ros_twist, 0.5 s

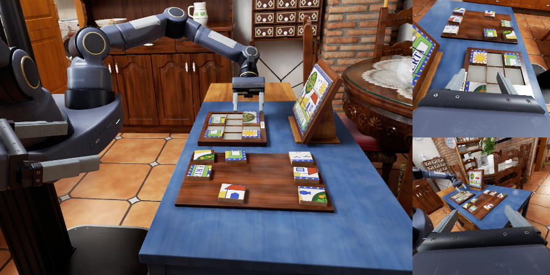R 323 -416 242, 64 74 -23, 73 -67 -14, 110. L 575 214 72, 0 -79 -61, -100 0 0, 74. Base. Camera 577 -806 435, -13 90 -41, 99 12 -5

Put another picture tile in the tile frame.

right_twist: {linear: {x: 0.000, y: 0.000, z: 0.000}, angular: {x: 0.00, y: 0.00, z: 0.00}}
right_gripper: {position: 0.110}
left_twist: {linear: {x: -0.075, y: -0.201, z: 0.010}, angular: {x: 0.02, y: 0.01, z: 0.00}}
left_gripper: {position: 0.074}
cmd_vel: {linear: {x: 0.000, y: 0.000}, angular: {z: 0.000}}
